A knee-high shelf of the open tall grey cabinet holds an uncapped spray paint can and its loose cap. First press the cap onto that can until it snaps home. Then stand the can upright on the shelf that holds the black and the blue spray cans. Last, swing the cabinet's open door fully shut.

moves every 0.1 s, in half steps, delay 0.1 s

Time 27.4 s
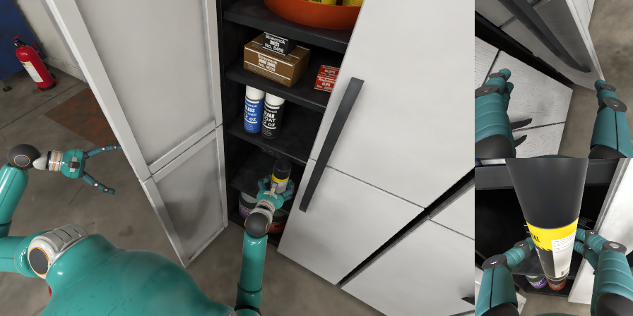C551 R540700384539530587591500459055t500464645i512536646m488536647e510733280 L400669376583551523482562424126t500575645i512426647m488426647e322686312

R500460500e499456496 L500460500e498460501
R500458500e501456496 L500458500e498458501
R500456500e501456498 L500458500e497458503
R500458500e501458498 L500460500e499460502
R500456500e500458500 L500458500e499460502
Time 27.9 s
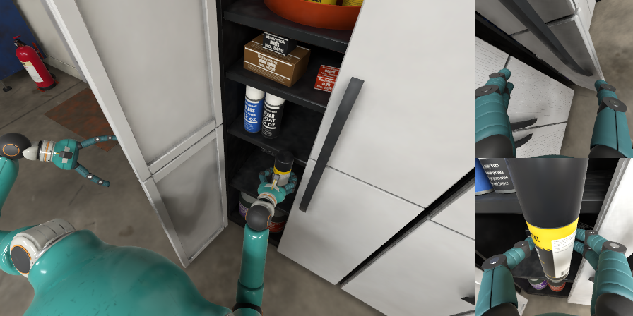C551 R540689384539530587591501459055t500464645i512536646m488536647e510721279 L400658376583551523483562424126t500575645i512426647m488426647e322675312

R498458501e500458500 L500460500e499460502
R498458501e500458500 L500458500e499460502
R500460500e501460498 L500460500e499462502
R500460500e501460498 L500460500e499462502
R500458500e500460500 L500460500e499462502
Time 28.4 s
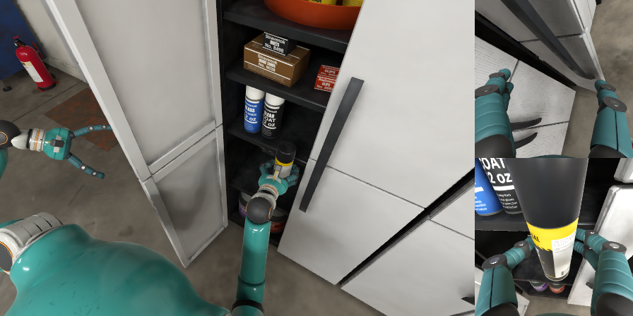C551 R540677384539530587591501459055t500464645i512536646m488536647e510709279 L400647376583551523483562424126t500575645i512426647m488426647e321664313

R500456500e500458500 L500460500e499460502
R499456498e500458500 L500458500e499460502
R499458498e501458498 L498460501e499462502
R500458500e502456499 L498458501e499460504
R500456500e500456500 L500458500e499460504
